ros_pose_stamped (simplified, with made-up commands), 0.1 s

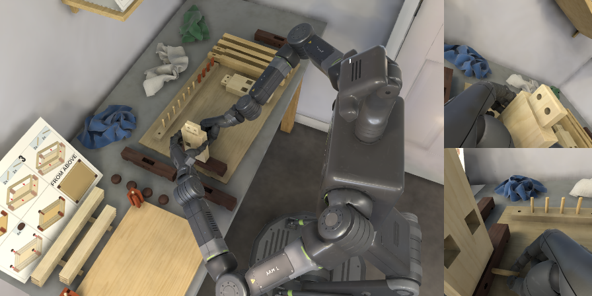R 487 -143 29, 22 64 -74, 95 -32 0, 0, tips 16 38 124, 17 55 126, 6 45 63, -10 43 56, -22 42 51. L 492 -77 158, -24 -93 -27, -97 25 -1, 74, tips 17 -3 125, 22 -92 125, 5 -92 125, -11 -92 122, -28 -90 109. Base. Camera 183 617 1223, 16 -53 -83, -97 -25 -3
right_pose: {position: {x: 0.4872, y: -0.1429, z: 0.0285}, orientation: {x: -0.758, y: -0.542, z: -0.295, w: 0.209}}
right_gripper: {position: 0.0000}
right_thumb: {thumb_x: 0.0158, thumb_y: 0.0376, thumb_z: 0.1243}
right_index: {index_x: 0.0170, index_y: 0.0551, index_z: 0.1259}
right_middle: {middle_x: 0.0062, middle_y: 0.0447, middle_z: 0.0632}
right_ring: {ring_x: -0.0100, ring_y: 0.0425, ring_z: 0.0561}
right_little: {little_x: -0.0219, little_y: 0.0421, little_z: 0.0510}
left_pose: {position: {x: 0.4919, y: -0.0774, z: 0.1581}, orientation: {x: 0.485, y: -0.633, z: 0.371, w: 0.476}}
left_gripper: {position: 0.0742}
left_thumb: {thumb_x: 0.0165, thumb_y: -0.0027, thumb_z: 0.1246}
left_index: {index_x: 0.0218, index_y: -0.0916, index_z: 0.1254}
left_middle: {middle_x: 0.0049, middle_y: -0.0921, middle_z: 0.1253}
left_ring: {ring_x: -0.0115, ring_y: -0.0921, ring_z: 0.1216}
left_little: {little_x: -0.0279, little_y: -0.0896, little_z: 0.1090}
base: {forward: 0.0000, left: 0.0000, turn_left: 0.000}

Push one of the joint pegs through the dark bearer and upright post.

right_pose: {position: {x: 0.4894, y: -0.1370, z: 0.0286}, orientation: {x: -0.758, y: -0.543, z: -0.296, w: 0.208}}
right_thumb: {thumb_x: 0.0178, thumb_y: 0.0468, thumb_z: 0.1213}
right_index: {index_x: 0.0181, index_y: 0.0460, index_z: 0.1227}
right_middle: {middle_x: 0.0061, middle_y: 0.0447, middle_z: 0.0632}
right_ring: {ring_x: -0.0105, ring_y: 0.0420, ring_z: 0.0565}
right_little: {little_x: -0.0216, little_y: 0.0422, little_z: 0.0511}
left_pose: {position: {x: 0.4915, y: -0.0773, z: 0.1533}, orientation: {x: 0.487, y: -0.634, z: 0.367, w: 0.476}}
left_gripper: {position: 0.0594}
left_thumb: {thumb_x: 0.0117, thumb_y: -0.0366, thumb_z: 0.1206}
left_index: {index_x: 0.0200, index_y: -0.0739, index_z: 0.1247}
left_middle: {middle_x: 0.0041, middle_y: -0.0825, middle_z: 0.1243}
left_ring: {ring_x: -0.0113, ring_y: -0.0877, ring_z: 0.1218}
base: {forward: 0.0001, left: -0.0003, turn_left: 0.000}
